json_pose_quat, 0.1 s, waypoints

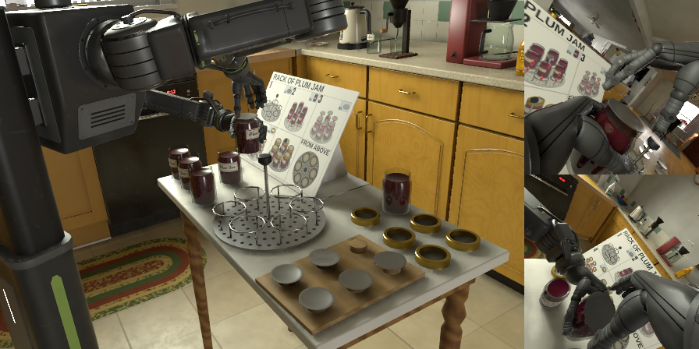R 467 -56 237, 0 0 -100, 97 26 0, 79, tips 12 -7 104, 17 85 106, 3 86 105, -10 86 103, -23 83 88. L 462 -65 176, -63 -75 -17, -76 65 -3, 58, tips 12 1 105, 17 -69 105, 3 -70 105, -11 -72 103, -24 -73 91. Base. Camera -354 -848 532, 68 62 -39, 65 -75 -7
{"right": {"position": [0.467, -0.056, 0.237], "rotation": [0.001, -0.610, -0.792, 0.000], "gripper": 0.079, "thumb": [0.012, -0.007, 0.104], "index": [0.017, 0.085, 0.106], "middle": [0.003, 0.086, 0.105], "ring": [-0.010, 0.086, 0.103], "little": [-0.023, 0.083, 0.088]}, "left": {"position": [0.462, -0.065, 0.176], "rotation": [0.579, 0.313, -0.698, 0.280], "gripper": 0.058, "thumb": [0.012, 0.001, 0.105], "index": [0.017, -0.069, 0.105], "middle": [0.003, -0.070, 0.105], "ring": [-0.011, -0.072, 0.103], "little": [-0.024, -0.073, 0.091]}, "base": [0.000, 0.000, 0.000]}

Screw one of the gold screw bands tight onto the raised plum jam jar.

{"right": {"position": [0.475, -0.123, 0.230], "rotation": [0.001, -0.579, -0.815, 0.000], "thumb": [0.012, -0.007, 0.105], "index": [0.017, 0.086, 0.106], "ring": [-0.010, 0.085, 0.102], "little": [-0.023, 0.085, 0.087]}, "left": {"position": [0.462, -0.064, 0.176], "rotation": [0.580, 0.318, -0.698, 0.275], "gripper": 0.043, "thumb": [0.012, -0.038, 0.103], "index": [0.017, -0.043, 0.099], "middle": [0.003, -0.056, 0.101], "ring": [-0.011, -0.064, 0.102], "little": [-0.023, -0.064, 0.092]}}
